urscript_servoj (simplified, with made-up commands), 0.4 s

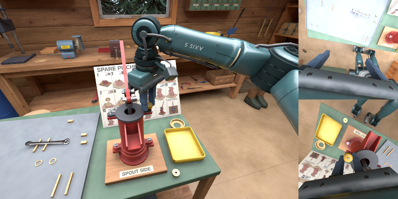R joints 100 26 -82 92 -80 102 -152, 459 -83 249, 0 -1 -100, -65 76 -1, 25. L joints 0 126 23 98 130 -103 20, 346 388 397, 0 0 -100, 0 -100 0, 110. Torso joints 410. Base. Head -11 34. Camera 116 -17 506, 81 -16 -57, -20 -98 0
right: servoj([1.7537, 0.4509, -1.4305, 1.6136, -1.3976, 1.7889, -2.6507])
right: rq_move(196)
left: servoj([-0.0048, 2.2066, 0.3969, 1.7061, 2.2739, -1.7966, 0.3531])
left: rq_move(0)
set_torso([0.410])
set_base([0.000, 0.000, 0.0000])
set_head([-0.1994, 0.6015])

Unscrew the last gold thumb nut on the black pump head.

right: servoj([1.7539, 0.4541, -1.4303, 1.6164, -1.3971, 1.7892, -2.6509])
right: rq_move(161)
set_base([0.000, 0.000, 0.0002])
set_head([-0.1983, 0.6005])
